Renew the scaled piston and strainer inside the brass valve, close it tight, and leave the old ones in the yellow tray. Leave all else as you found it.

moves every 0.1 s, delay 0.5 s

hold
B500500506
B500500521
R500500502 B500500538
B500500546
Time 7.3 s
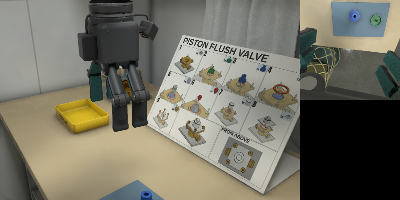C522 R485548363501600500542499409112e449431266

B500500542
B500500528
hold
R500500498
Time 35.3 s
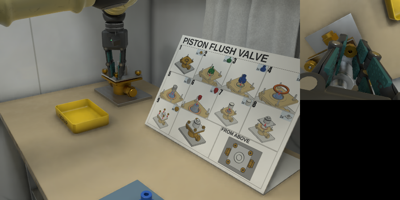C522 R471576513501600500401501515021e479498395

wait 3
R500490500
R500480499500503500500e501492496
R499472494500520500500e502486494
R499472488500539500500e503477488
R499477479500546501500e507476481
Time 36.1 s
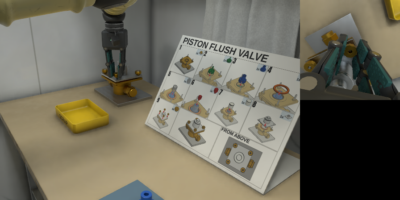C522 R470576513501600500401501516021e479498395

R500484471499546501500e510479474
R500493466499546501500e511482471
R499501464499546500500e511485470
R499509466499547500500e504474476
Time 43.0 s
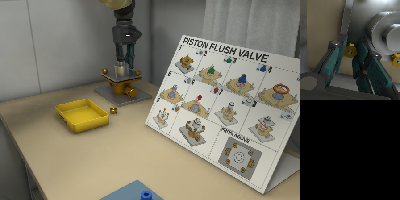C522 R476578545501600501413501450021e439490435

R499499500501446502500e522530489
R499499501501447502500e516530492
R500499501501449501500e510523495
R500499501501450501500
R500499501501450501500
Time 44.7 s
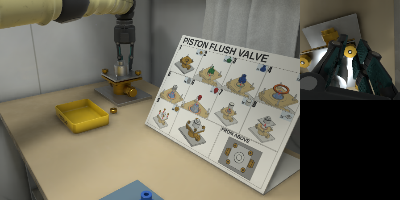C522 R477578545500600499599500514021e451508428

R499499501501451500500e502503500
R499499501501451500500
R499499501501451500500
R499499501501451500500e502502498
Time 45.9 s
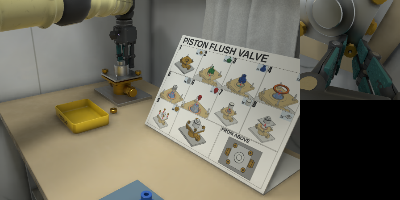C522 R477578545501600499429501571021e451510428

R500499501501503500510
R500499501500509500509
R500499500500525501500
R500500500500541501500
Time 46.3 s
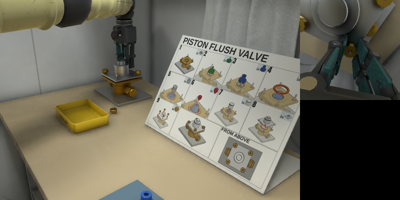C522 R477578545501600499427501568021e452511428

R501500499500548500500e501501500
R499500500500549500500
R499500500500549500500
R500499500499549500500e499498501
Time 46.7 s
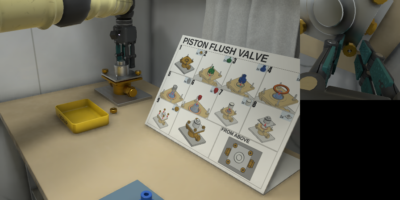C522 R476578545501600500435501576030e451511428

R500499500499549500500
R500501500500550500500
R500501500500549500500e500500499
R500498500500549500500
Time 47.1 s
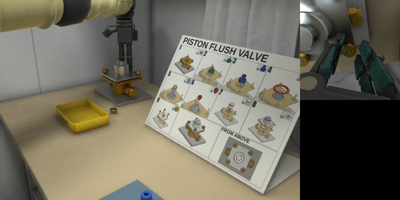C522 R477578545500600500502500600030e451510428

R499499500500549500500
R500497500500549500500e501499500
R499500499499549501500
R500501499500549501500
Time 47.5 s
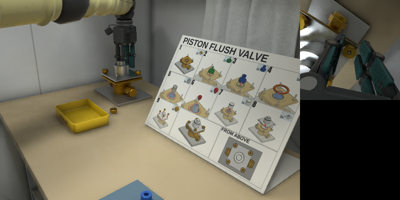C522 R477578545500600500571500571030e451509429

R500500500500549500500
R499500500499550500500e498499500
R500500500500549500500
R500500500500549500500
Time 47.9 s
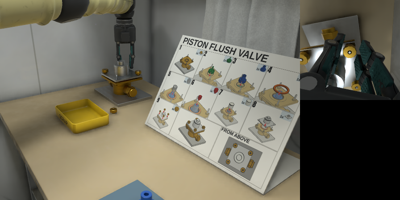C522 R476578545500600500600500503030e451508428

R500500500500549500500
R500499500500549500500
R500499500499549500500
R500499500500549501500e499498501
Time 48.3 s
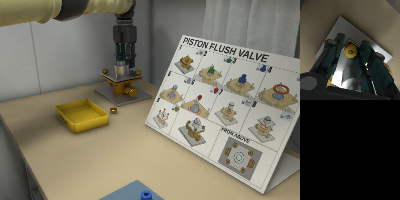C522 R476578545500600500574500433030e451507429

R500500500500549500500
R501500499500548500500e501498499
R500498500500532500500
R500500499500512500488
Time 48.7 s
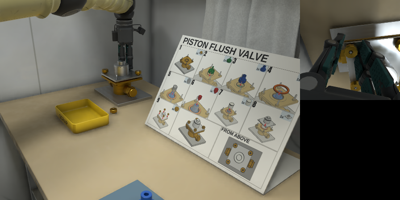C522 R477578545500600500508500400030e450505429

R499500499500500500500
R500500499500493500500
R500499500500478500500e502506499
R500499500500461500500
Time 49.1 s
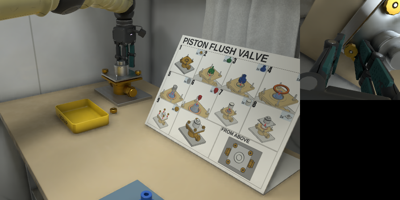C522 R477578545500600500441501419030e450503429

R500499500501453500500
R500499500501451500500e502503499
R500499501500450500500
R500499501500451500500e501505500
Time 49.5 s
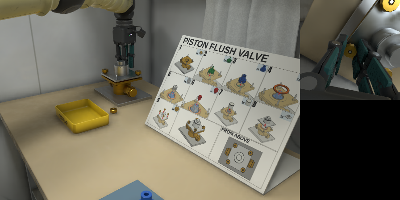C522 R476578545500600500444500417022e450503429

R500499501501451500500
R500499501501451500500
R500499501501451500500e500504498
R500499501501451500500
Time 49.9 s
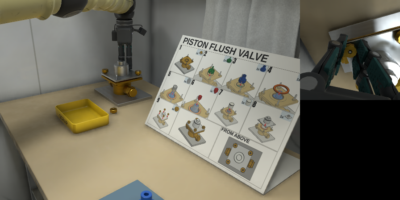C522 R476578545500600500522500402022e450506428

R500499501501451500500
R500499501501451500500e501502498
R500499501501451500500
R500499501501450500500e501503498
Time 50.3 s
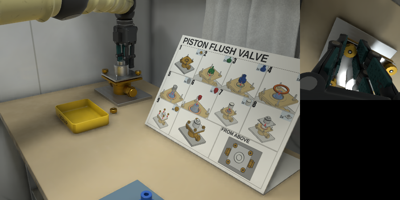C522 R477578545499600500577500436022e451507429

R500499501501450500500
R500499501501451500500
R500499501501451500500e501502498
R500499501501451500500
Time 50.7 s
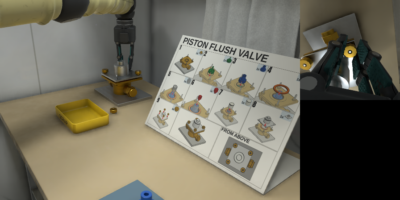C522 R477578545500600499600501507022e451508428

R500499501501451500500
R500499500501451500500e503501497
R500499500501451500500
R500499500501450500500
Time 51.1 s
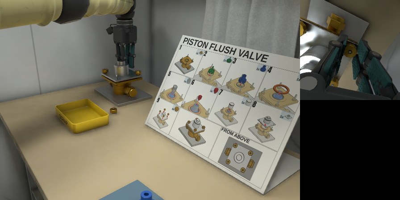C522 R477578545500600499568501574022e451509429

R499499500501451500500e503504498
R499499500501451500500
R500499500501464500500
R500499500500484500500
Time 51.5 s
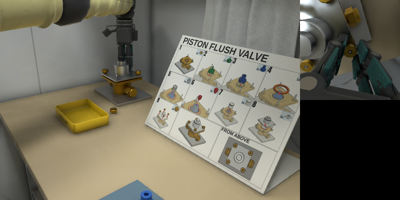C522 R477578545500600499499501600022e451510428

hold
hold
R500499501500503500510
R500499501500509500508
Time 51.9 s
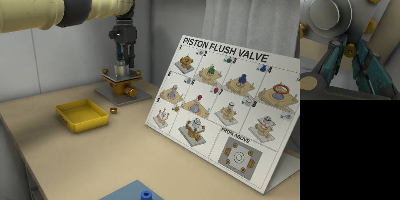C522 R477578545501600500432501573022e452511428

R500499501500525500500
R499500500500541500500e500499501
R499500500500548500500
R500500500500549500500e500499499
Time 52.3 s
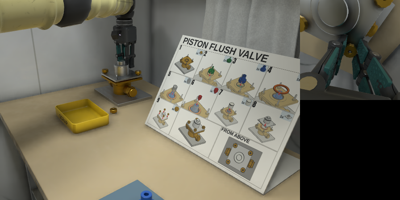C522 R477578545501600499427501568022e452511428

R500499500500549500500
R499500500500550500500e500499501
R499500500500550500500
R500499500500549500500e500500502
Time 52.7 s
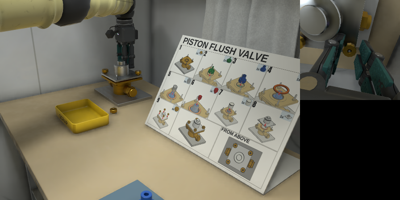C522 R477578545500600500465501594030e451510428

R500498500499549500500
R499500500500549501500
R500500500500549500500e501500499
R501499499500549500500
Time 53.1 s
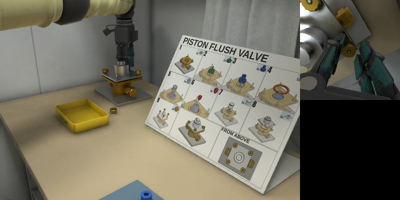C522 R476578545500600500540500592030e451510428

R500500500500549500500
R500499500499549500500
R499500500499549501500e498501501
R499500500500549500500
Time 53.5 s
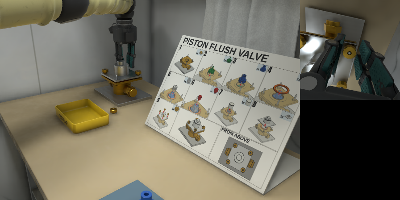C522 R477578545500600500592500540030e451509429

R501501499500549500500
R500499500500549500500e500497499
R499499500500549500500
R499500500500549500500
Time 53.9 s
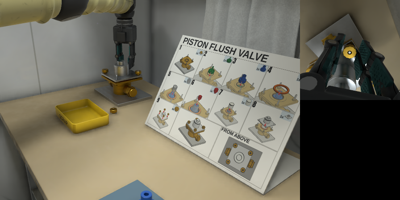C522 R476577545500600500594500466030e450507429

R500500500500549500500
R500499500500550501500
R500499500500549501500
R501500500500548500500e499497501
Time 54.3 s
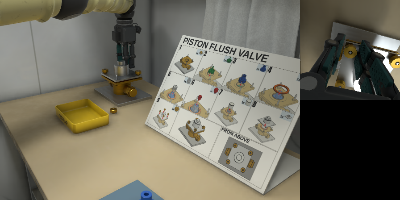C522 R476578545500600500545500410030e451507429

R500500499500532500500
R500500499500512500488
R501499499500500500500
R500499499500494500500
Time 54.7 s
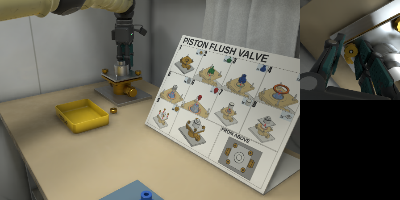C522 R476578545500600501471501404030e450504429

R500499500500478500500e503507499
R500499501500461500500
R500499501500452500500
R500499501501450500500e501505501
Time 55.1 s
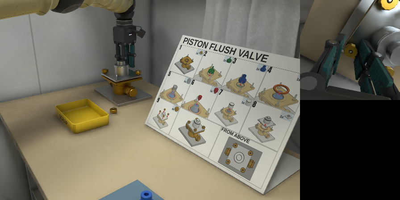C522 R476578545500600500437501422023e450503429

R500499501501450500500
R500499501501450500500
R500499501501450500500e501504499
R500499501501450500500
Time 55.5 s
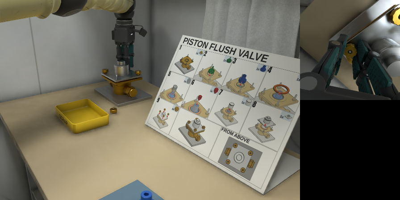C522 R476578545500600500474500403022e450505428

R500499501501450500500
R500499501501450500500e501505499
R500499501501450500500
R500499501501449500500
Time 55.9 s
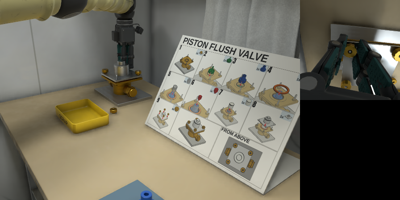C522 R476578545500600499548500412022e450506429

R500499501501450500500
R499499501501450500500e502504499
R499499501501450500500
R499499501501450500500
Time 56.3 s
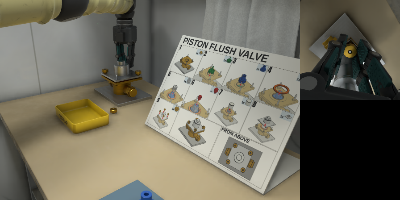C522 R477578545500600499595500469022e451508429

R499499501501450500500
R499499501501450500500e502504500
R499499501501451500500
R499499501501451500500
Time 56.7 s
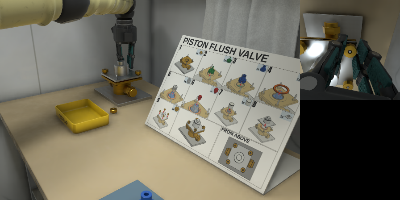C522 R477578545500600499590500543022e451509428

R499499501501451500500e502503499
R499499501500451500500
R500499500500451500500
R500499500501451500500e503502500
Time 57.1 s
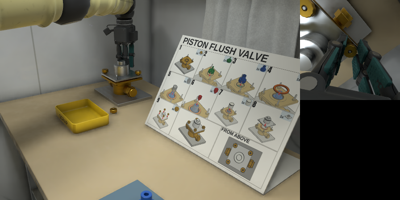C522 R477578545500600499526501596022e451510428

R500499500501464500500
R500499500500484500500
hold
hold
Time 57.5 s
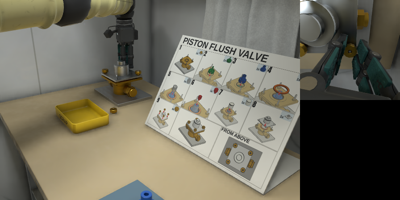C522 R477578545501600499462501592022e451510428

R500499501500503500510
R500499501500509500508
R500499501500525500500
R499500500500541500500e500500501
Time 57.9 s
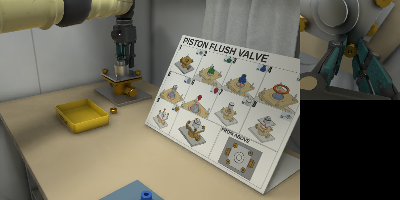C522 R477578545501600499427501568022e452511428

R499500500500548500500
R500500500500549500500
R500500500500549500500e500499500
R500499500500550500500
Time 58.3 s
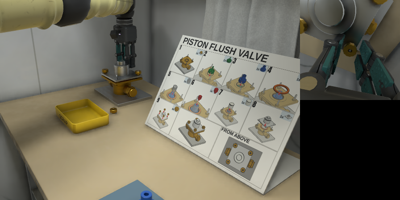C522 R477578545501600499435501576030e451511428

R500500499500550500500e501500500
R499499500500549500500
R499500500500549501500
R500499500500549500500e500499501
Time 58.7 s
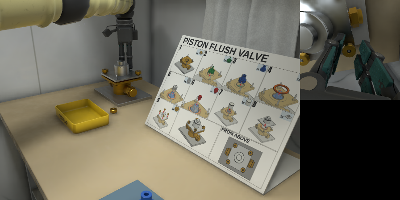C522 R477578545501600499502501600030e451510429

R500499500499549500500
R500500500500549501500
R500500500500549500500e501498499
R500500499499549500500
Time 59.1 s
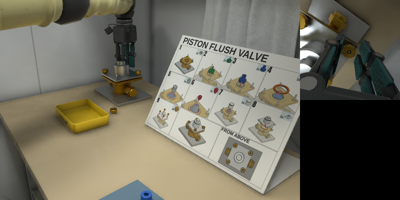C522 R476578545500600500571500571030e451509428

R499500500500549500500
R499499500500549500500e502499499
R500499499500549500500
R501500500500549500500
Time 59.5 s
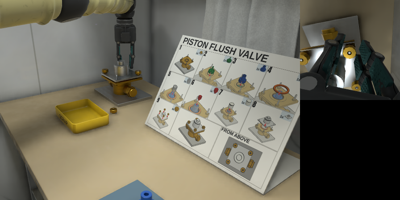C522 R477577545500600500600500503030e451508429

R500500500499549501500
R499500500500549501500
R500499500500549500500
R501499499499549500500
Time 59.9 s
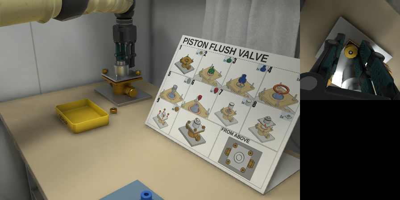C522 R476577545500600500574500433030e451507428

R500500500499549500500e498500501
R499500500500548500500
R500500499500532500500
R500499499500512500484
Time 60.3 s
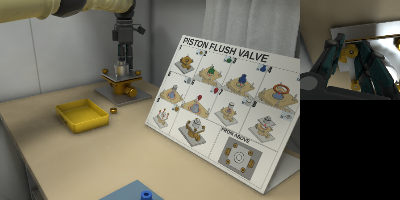C522 R476578545500600500508500400030e450505429

R500499500500500500500
R500500500500494500500
R500500500501478500500e504505498
R500500501501461500500
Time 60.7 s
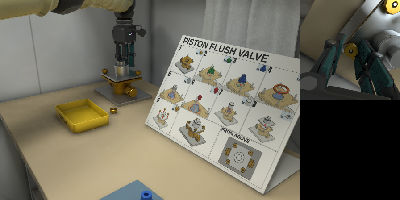C522 R477578545500600500441500419030e450503429

R500500501500452500492e500507499
R500500501501450500500
R500500501501450500500
R500500501501450500500e501504499
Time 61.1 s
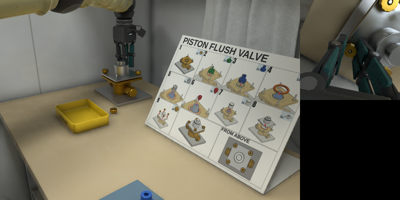C522 R476577545500600500444500417021e450503429

R500500501501450500500
R500500501501450500500
R500500501501449500500e501503499
R500500501501449500500
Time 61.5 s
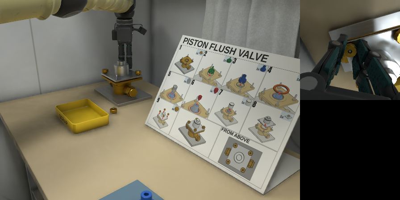C522 R476577545500600500521500402021e450505429

R500500501501450500500e502504498
R500500501501450500500
R500500501501450500500
R500500501501450500500e501503500
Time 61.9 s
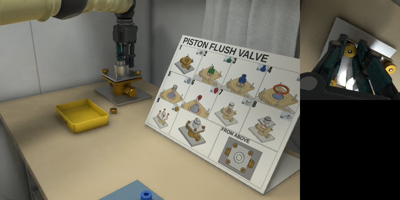C522 R477577545500600499577500436021e450506429

R499500501501450500500
R499500501501450500500
R499500501501450500500e502504500
R499500501501450500500
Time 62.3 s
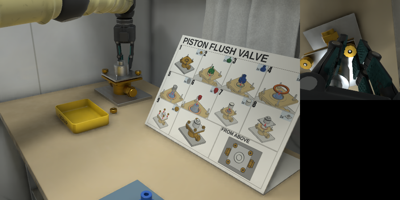C522 R477577545500600499600500507021e451508428

R500500501501451501500
R500500501500451500500e499505500
R499499501501450500500
R499499500501451500500
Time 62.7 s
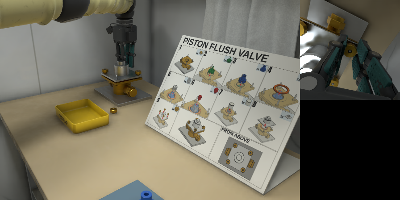C522 R477577545500600499560500580021e451509428

R500499500501451500500
R500499500501451500500e501504499
R500499500501451500500
R500499500501451500500
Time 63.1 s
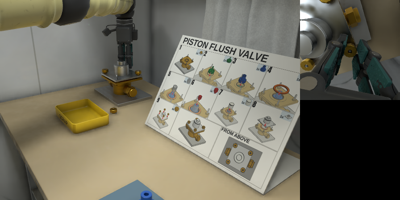C522 R477577545500600499498501600021e451510428

R500499500500460500500
R499498500500480500500
R500497500
hold
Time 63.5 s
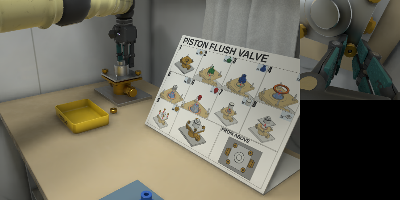C522 R476577545501600500430501571021e451510428

hold
hold
R500490500
R499480499500503500500
